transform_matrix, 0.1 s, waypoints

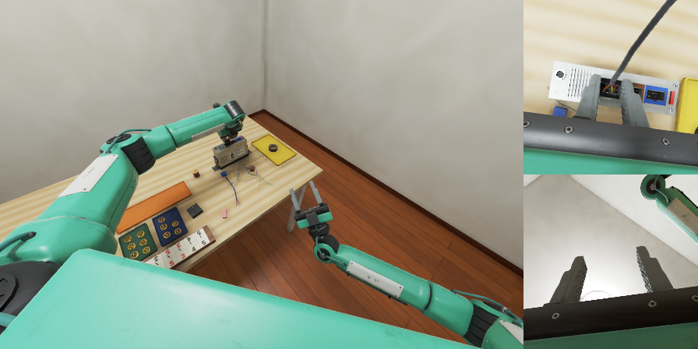R 503 -41 218, 64 51 57, -25 84 -48, 60. L 790 334 156, 32 39 -86, 77 -64 0, 24. Camera 133 17 684, 65 14 -75, 21 -98 0
right matrix: 0.728 -0.249 0.638 0.503 -0.162 0.842 0.514 -0.041 -0.666 -0.478 0.573 0.218; gripper: 0.060
left matrix: 0.551 0.770 0.321 0.790 0.664 -0.638 0.390 0.334 0.506 -0.002 -0.863 0.156; gripper: 0.024

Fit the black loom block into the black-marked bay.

right matrix: 0.731 -0.244 0.638 0.503 -0.172 0.838 0.518 -0.041 -0.661 -0.489 0.570 0.218
left matrix: 0.546 0.776 0.316 0.790 0.669 -0.631 0.394 0.334 0.505 -0.004 -0.863 0.151; gripper: 0.000
